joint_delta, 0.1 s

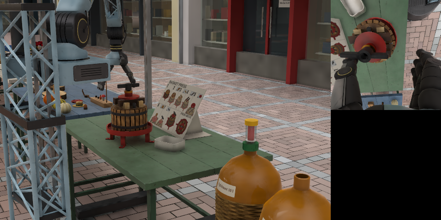R joints -38 42 7 108 -10 31 -114, 514 436 309, -1 -1 -100, -97 23 1, 152, tips 0 -90 177, 30 90 178, 0 90 178, -30 90 178. Torso joints 702. Camera -624 -1579 707, 57 79 -23, 81 -58 -1

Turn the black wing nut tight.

R513473493562501461486500t500497499i500501500m500500500r500501500 T499
